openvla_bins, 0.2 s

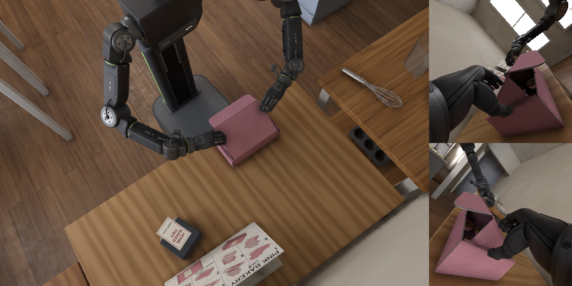R 14 -14 1333, 66 11 75, 70 -46 -55, 48, tips 12 9 105, 18 69 105, 3 70 105, -11 70 102, -23 72 92. L 213 -154 1367, -31 76 57, 53 -36 77, 48, tips 12 -9 104, 18 -70 105, 3 -70 105, -11 -70 102, -23 -72 92. Base. Camera 2122, -9 -37 -93

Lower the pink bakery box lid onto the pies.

124 129 127 128 126 123 148 128 128 128 128 128 128 128 128 128 128 128 128 128 128 128 129 126 125 129 127 124 164 128 131 128 128 126 128 128 126 128 128 126 128 128 126 127 128 128 128
